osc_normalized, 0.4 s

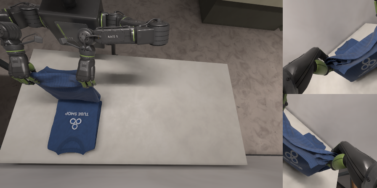R 396 -135 1101, 17 2 -98, 97 14 17, 2, tips 16 34 126, 21 52 126, 2 49 126, -13 47 122, -28 49 109. L 395 104 1105, 17 -2 -98, -98 12 -17, 2, tips 15 -35 126, 23 -52 126, 6 -53 127, -13 -47 122, -28 -49 110. Base. Camera 644 323 1740, -31 9 -95, -3 99 10

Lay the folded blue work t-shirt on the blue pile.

[0.048, 0.000, -0.044, 0.000, 0.000, 0.000, 1.00, 0.000, 0.000, 0.000, 0.000, 0.000, 0.000, 0.000, 0.000, 0.000, 0.000, 0.000, 0.000, 0.000, 0.000, 0.000, 0.049, -0.001, -0.043, 0.007, 0.019, 0.001, 1.00, 0.000, 0.000, 0.000, 0.000, 0.000, 0.000, 0.000, 0.000, 0.000, 0.000, 0.000, 0.000, 0.000, 0.000, 0.000, 0.000, 0.000, 0.000]
